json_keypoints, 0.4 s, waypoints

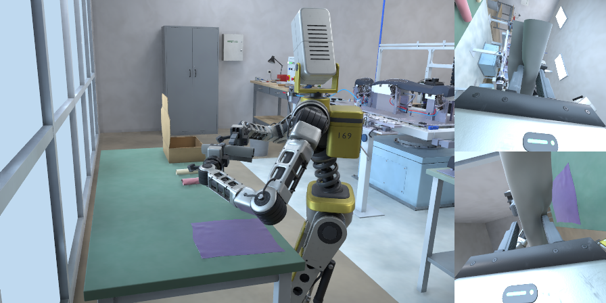R 336 30 216, 0 98 -17, 1 -17 -98, 48. L 371 40 213, 0 -98 17, 0 17 98, 28. Base. Camera 27 1472 580, 21 -95 -25, -97 -23 2
{"right": {"points": [336.1, -88.0, 237.2, 335.7, 36.1, 249.7, 336.1, 24.2, 182.6]}, "left": {"points": [371.1, 158.3, 192.6, 370.8, 44.3, 237.0, 370.7, 36.0, 189.9]}, "base": [0.0, 0.0, 0.000]}

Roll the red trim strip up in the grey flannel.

{"right": {"points": [336.1, -88.2, 237.2, 335.7, 35.3, 246.3, 336.0, 24.6, 186.1]}, "left": {"points": [371.1, 158.3, 192.7, 370.8, 43.7, 233.7, 370.7, 36.6, 193.6]}}
